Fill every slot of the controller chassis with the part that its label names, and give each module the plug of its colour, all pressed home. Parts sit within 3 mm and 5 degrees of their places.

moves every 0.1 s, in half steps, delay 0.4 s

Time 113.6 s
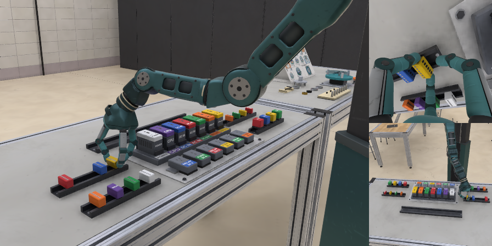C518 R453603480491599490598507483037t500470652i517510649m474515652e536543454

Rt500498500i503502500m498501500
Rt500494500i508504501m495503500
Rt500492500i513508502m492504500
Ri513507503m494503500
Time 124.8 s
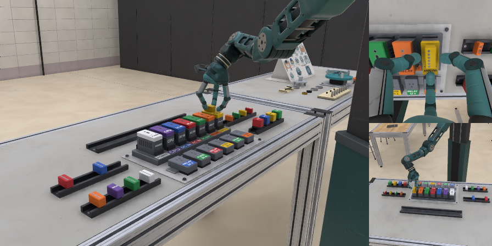C518 R526585563493599507594504534039t500471652i524514652m477513651e564522501

R449496401t500516494i480488491m521488490
R447500401500500502500t500503501i498499501m502499501
R447500401t500509497i489493495m511494495
R449500401502500502500t500494503i508505504m491505504
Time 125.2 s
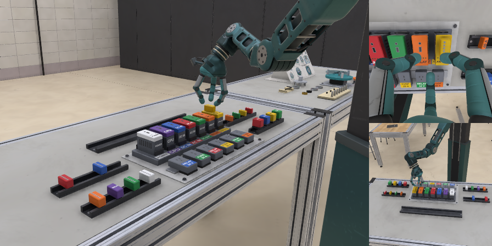C518 R520577551493599508594504533037t500473652i523514652m477513652e562533491

R449500401m493504503
R449502401500500502500
R449500401500500502500
R449500401500498502500
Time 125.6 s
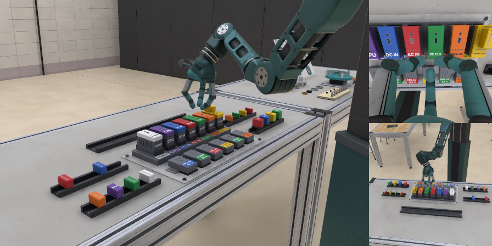C518 R511577533492599508594505533014t500482650i513507649m488507648e560542480

R449500401500498504500
R449502401502500504500
R449500401
R449500401500500502500
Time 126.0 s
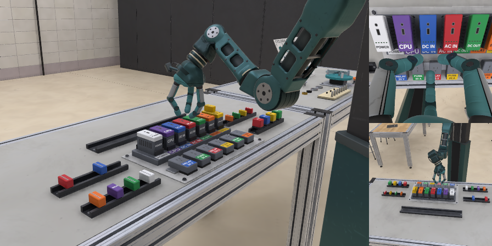C518 R500577512491599510594505533031t500476652i521512652m480512652e558549466

R449500401500498502500
R449500401502498504500
R449500401
R449500401
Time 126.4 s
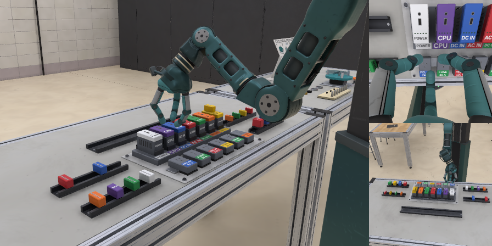C518 R489577491489599511594507534031t500476652i521512652m479512652e557553455

R447500401500500502500
R447500401502500504500
R449502401
R451506401
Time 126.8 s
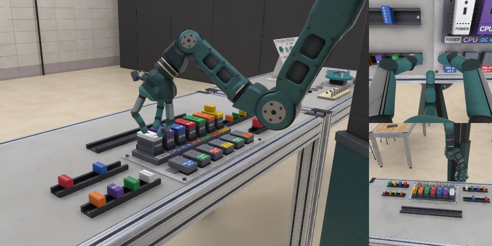C518 R479577471488599512594508535031t500476652i521512652m479512652e555554446

R451510403500500502500
R451522405
R452536410
R460556424500498502500
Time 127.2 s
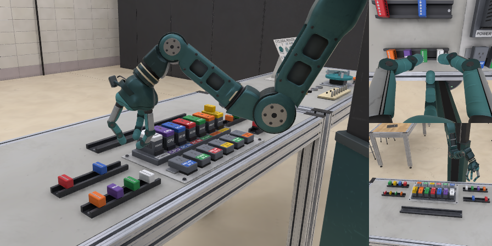C518 R468577450486598513593509535031t500476652i521512652m479512652e550553439

R469570442
R484568467500500504500
R495552486
R500530498500500502500
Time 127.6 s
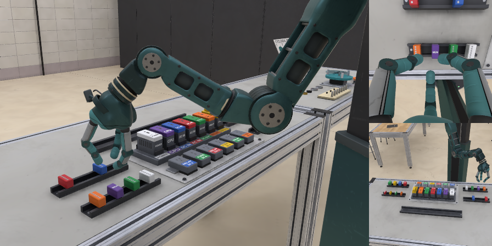C518 R457583431486598513593509535031t500476652i521512652m479512652e545551432

hold
hold
R500500500
R500504500
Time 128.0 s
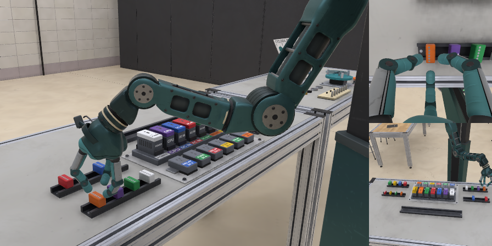C518 R454596424484598513593510535031t500476652i521512652m479512652e545551429

R502516500
R502530500t500503500i498499500m502499500
R502534500t500505500i493496500m504498500
R500528500i496498500
R500516500t500505500i496498500m504498500
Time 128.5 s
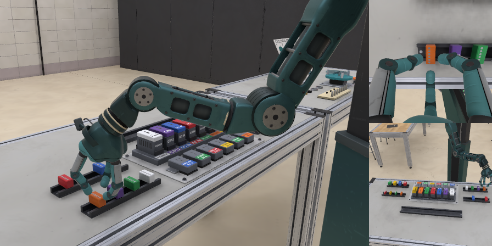C518 R454597425484598513593510535031t500476652i521512652m479512652e545551429

R500508500t500499500i501500500m504498500
Rt500499500m504498500
Rt500515493i481489489m517490490
Rt500530482i465480472m532482473
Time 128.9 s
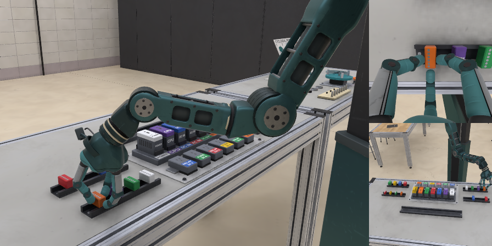C518 R454602425484598513593510535024t500480652i517510652m482510652e545551429

Rt500538472i457475457m538478459
Rt500533478i462478466m532482470
Rt500527483i467481474m525485479
R500496500t500527484i468481475m525486480
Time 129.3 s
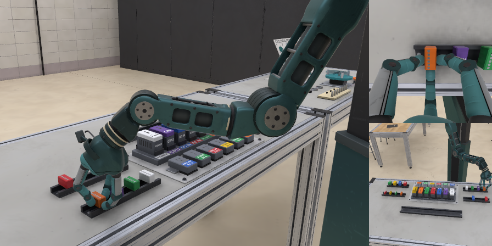C518 R454604425484598513593510535015t500482652i515509651m489506650e546551429

R502476502
R504450506
R511428525
R522418545
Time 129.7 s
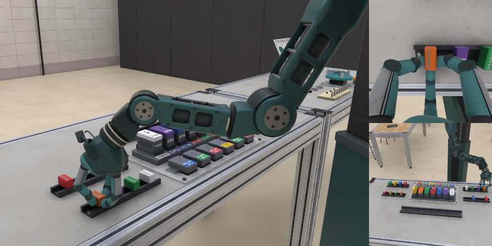C518 R454603425484598513593510535013t500483651i515509651m491505649e546551429

R535428570t500529482i466480472m527485478
R544448588t500532478i462478466m530483473
R551468601t500535475i459476461m533481468
R551480603t500537473i458475458m535480465
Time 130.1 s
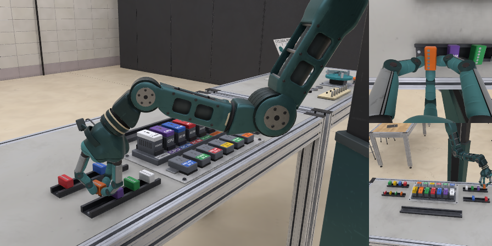C518 R455595426484598513593511535013t500483651i515509651m491505649e546552430

R553490605i458475458m535480466
R551496605i458475458
R553498605t500532478i462477466m530483473
R551498605502502500500t500528483i467480474m525486481
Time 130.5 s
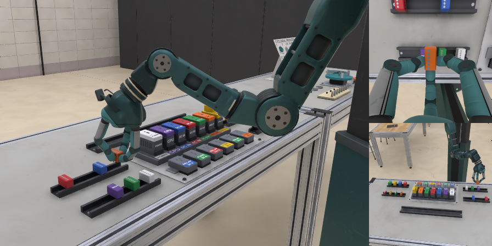C518 R464583443484598513593511535013t500483651i515509651m491505649e550553436

R551498605t500527483i468480474m524486481
R553498605i468480474
R553498605i468480474
R551498605i468480474
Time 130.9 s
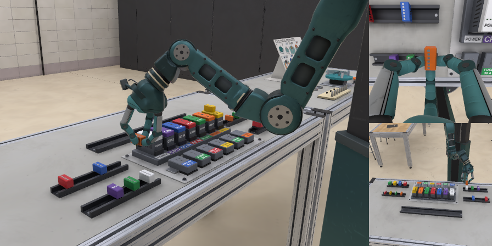C518 R476581468484598513593511535013t500483651i515509651m491505649e557555444

R551496605i468480474
R551496605i468480474m524486481
R551498605i468479474
R553498603502500498500i468479474m524487482
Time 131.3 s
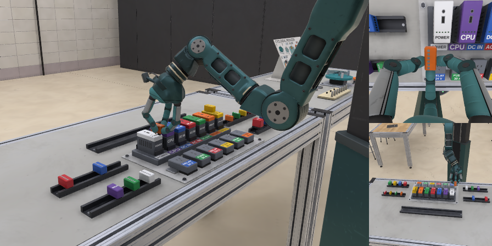C518 R487581490483598514593511534013t500483651i515509651m491505649e559554452

R553498603i468479474
R553498605502500500500i468479474
R551498605i468479474
R551498605i468479474
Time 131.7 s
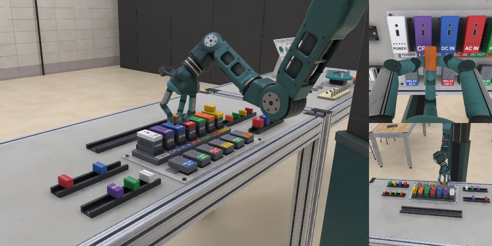C518 R496580509484598514593511534013t500483651i515509651m491505649e560552460

R551498603t501530481i466478471m526486480
R547502594i466478471
R537510570t501533478i463476466m529483475
R522516543t501536474i460475460m533482470
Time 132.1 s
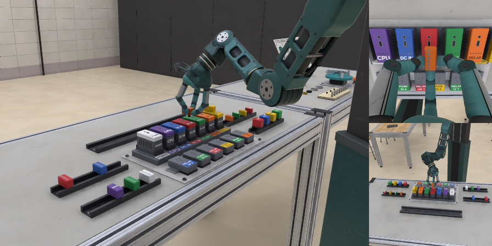C518 R507580531483598514593511535013t500483651i515509651m491505649e561547473

R509510520t501537472i459474457m534481467
Rt501533477i463476465m530483475
R500500500t501528482i468478473m524487482
Rt501528483i468479474m523487483
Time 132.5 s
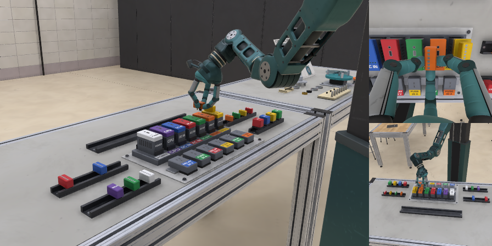C518 R517581550484598514593511535013t500483651i515509651m491505649e564538486

Rt501528483i468478474m523487483
Rt501528483i468478474
R500504500t501528483i468478474
R500510500500498502500t501528482i468478473
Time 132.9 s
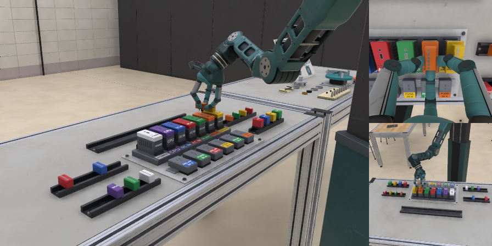C518 R518582552484598515593510535013t500483651i515509651m491505649e564537488

R500516500t501528482i468478473m523487483
R500516500t501528482i468478473m523487483
R498516502498500498500t501528482i468478473m523487483
R498514502494500494500t501528482i468478473m523487483
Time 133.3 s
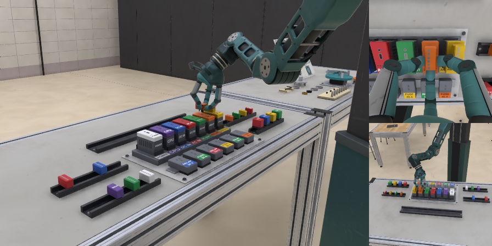C518 R518583552483597515593511535013t500483651i515509651m491505649e564537488

R498514502492500494500t501530481i466477471m525486481
Rt501533477i463475465m529484476
Rt501536474i460474459m532482471
R500512502498500498500t501537472i459473457m534481469
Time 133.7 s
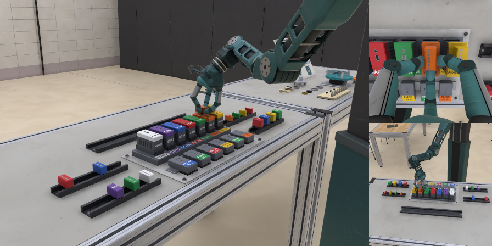C518 R518586553483598514593511535013t500483651i515509651m491505649e564537488

Rt501537472i459473457m533481469
Rt501537472i459473456
R498516502496500496500t501537472i459473456
R496522504494500492500t501537472i459473456
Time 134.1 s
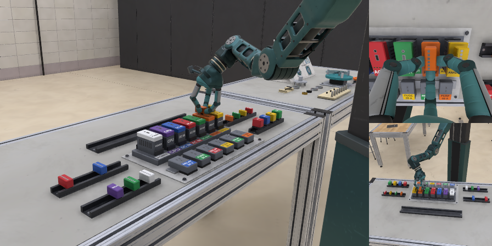C518 R518586553485598511593510535013t500483651i515509651m491505649e563534490

R496530504495500490500t501537473i459473457m533482470
R496534506t501536473i459473458m533482470
R496536506496500496500t500536474i458476459m536479462
hold
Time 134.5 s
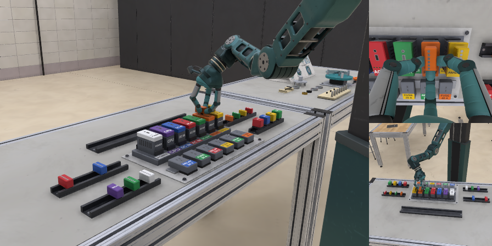C518 R518586553487599510593509535013t500484651i515509650m491505649e562533491

hold
hold
R498516504t500520489i475486483m521488484
R498508502t500499500i499500500m501500500
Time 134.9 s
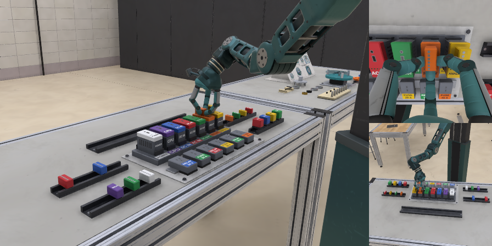C518 R518588553489599509593507536013t500484650i515509650m491505649e561531493

R498504502i501500500m499500500
R498502502t500499500m499500500
R500500500t500499500i501501500m499500500
R500498500t500498500i501501500m499501500
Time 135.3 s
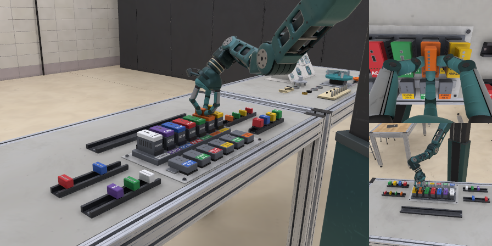C518 R518588553489599509593507536013t500483651i515509651m491505649e561532492

R500496500t500492500i507504500m489506501
Rt500490501i508505501m488507502
R500492500t500494501i506503501
R502486498m494503501
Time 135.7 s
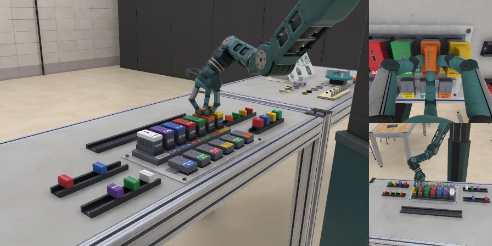C518 R518587553490599508593507535019t500480651i518510651m488507650e561532492

R500470496m497502501
R497460488
R484460463
R471470434t500502500i499499500m502499500
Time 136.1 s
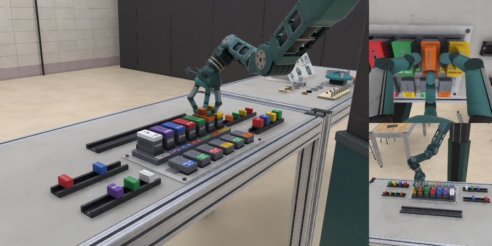C518 R518585553490599508593506535039t500471652i524514652m477513652e561532492

R462484414t500503499i496498499m505497498
R457496404500500502500t500516494i480488491m521488490
R457502400t500503501i498499501m502499501
R457500400500500502500t500509497i489493495m511494495
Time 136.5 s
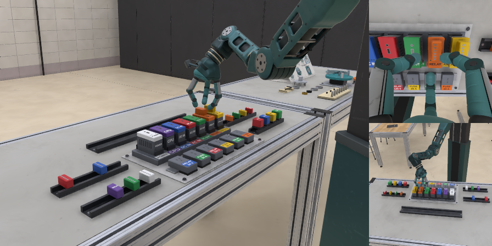C518 R515578546490599508593506535039t500472652i524514652m476514652e560536487

R457500400502500502500t500494503i508505504m491505504
R457500400m493504503
R457502400
R455500400500500502500
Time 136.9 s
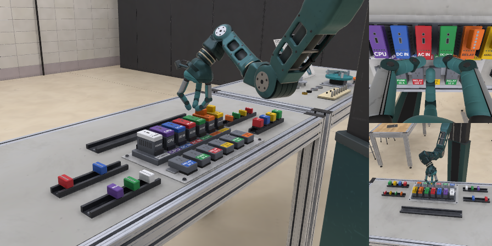C518 R507577528489599509593507535019t500480651i515509650m486508649e559544476

R457502400502500502500
R457500400
R457500400500500502500
R457500400500500504500
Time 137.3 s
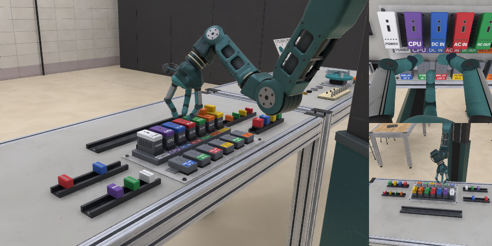C518 R497577504488599510593507535031t500476652i521512652m480512652e558552460

R457502400
R457502400502500502500
R457506402502500502500
R457512402
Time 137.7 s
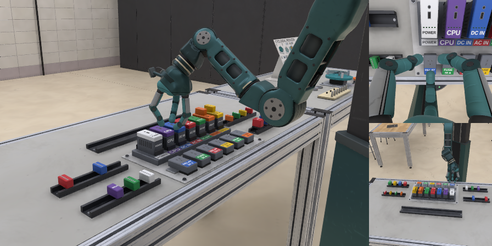C518 R488577483487598511593509535031t500476652i521512652m479512652e558555449

R459524404500500502500
R461536408
R468556424500500502500
R475570443
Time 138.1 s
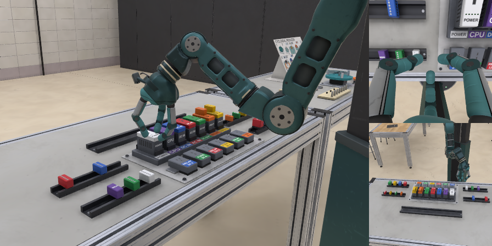C518 R480578465486598513593509535031t500476652i521512652m479512652e558555443

R488568467500500502500
R495552486
R498528496
hold
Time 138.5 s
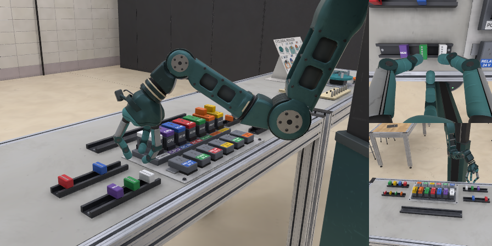C518 R472587448485598513593509535031t500476652i521512652m479512652e558556437

hold
hold
R502516502
R502530502t500503500i498499500m502499500
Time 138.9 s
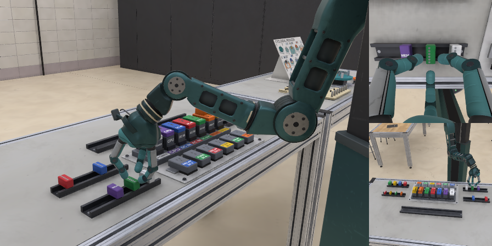C518 R471596444485598513593510535031t500476652i521512652m479512652e560557435

R502534500502500502500t500505500i493496500m504498500
R500526500i496498500
R500516500t500505500i496498500m504498500
R500508500t500499500i501500500m504498500
Rt500499500m504498500
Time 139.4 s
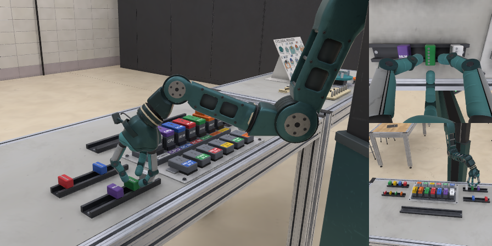C518 R471599445485598513593510535031t500476652i521512652m480512652e561557435

Rt500515493i481489490m517490490
Rt500530482i465480473m532482473
Rt500538472i457475457m538478459
Rt500535475i460477461m534480466
